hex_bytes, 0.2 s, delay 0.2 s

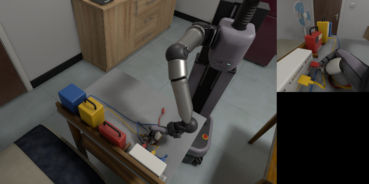R 91 750 388, -51 68 -53, -73 -1 68, 0, tips 10 34 104, 13 49 106, 6 37 61, -8 34 54. Base. Camera 788, 5 73 68, 100 -7 0

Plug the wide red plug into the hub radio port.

80F7FE80D85C7E2843FFF800800800800800800800800800800800800800800800
